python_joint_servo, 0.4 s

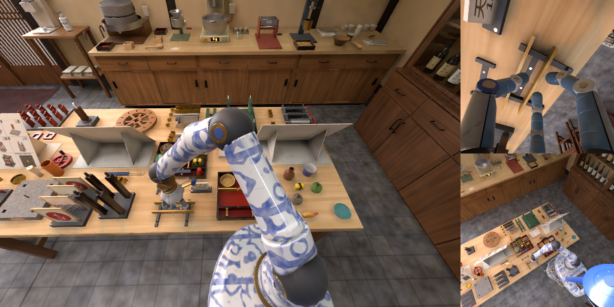R joints -25 51 35 102 -43 42 -91, 351 364 78, 0 -2 -100, -100 7 0, 30, tips 0 -23 147, 20 11 147, -20 11 146. Torso joints 585. Base. Camera 17 150 825, 63 -2 -77, -3 -100 0
arm.servo_j([-0.444, 0.885, 0.616, 1.788, -0.755, 0.735, -1.591])
arm.gripper.move(0.030)
arm.move_thumb(0.000, -0.023, 0.147)
arm.move_index(0.020, 0.011, 0.147)
arm.move_middle(-0.020, 0.011, 0.146)
torso.move(0.585)
base.move(0.000, 0.000, 0.000)

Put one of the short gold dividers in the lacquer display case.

arm.servo_j([-0.491, 0.955, 0.583, 1.748, -0.805, 0.697, -1.592])
